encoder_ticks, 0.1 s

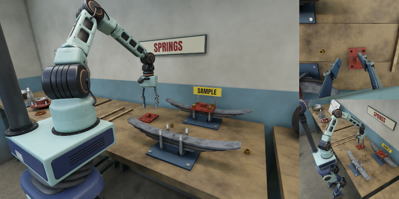R joints -36 44 -43 101 37 51 -39, 528 38 114, -1 0 -100, -27 96 0, 66. Torso joints 380. Base. Camera -233 -484 431, 79 54 -29, 55 -83 -6
1643,2548,1563,3196,2468,2627,1604,66,380,0,0,2048

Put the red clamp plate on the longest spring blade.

1630,2606,1568,3133,2504,2638,1724,66,380,0,0,2048
